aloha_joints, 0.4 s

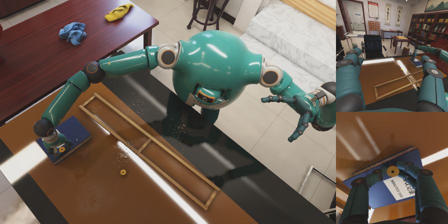R joints 63 83 -56 49 -81 78 -142, 469 -656 819, -1 0 -100, 52 -85 0, 18, tips 0 -18 145, 12 16 146, -12 18 146. L joints 50 66 31 136 -81 62 -70, 389 173 1281, 58 -81 -7, -81 -58 6, 126, tips 0 75 145, 12 -74 147, -12 -74 147. Torso joints 434. Base. Camera 808 -193 1904, -51 1 -86, -14 99 9
[0.872, 1.157, 0.537, 2.374, -1.417, 1.087, -1.221, 1.00, 0.000, 0.075, 0.145, 0.012, -0.074, 0.147, -0.012, -0.074, 0.147, 1.098, 1.455, -0.973, 0.852, -1.418, 1.360, -2.471, 0.14, 0.000, -0.018, 0.145, 0.012, 0.016, 0.146, -0.012, 0.018, 0.146, 0.434, 0.000, 0.000, 0.000]

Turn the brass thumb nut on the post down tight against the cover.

[0.869, 1.155, 0.536, 2.374, -1.418, 1.087, -1.222, 1.00, 0.000, 0.075, 0.145, 0.012, -0.074, 0.147, -0.012, -0.074, 0.147, 1.132, 1.465, -1.050, 0.856, -1.378, 1.334, -1.561, 0.02, 0.000, -0.003, 0.139, 0.012, 0.007, 0.143, -0.012, 0.006, 0.142, 0.435, 0.000, 0.000, 0.000]
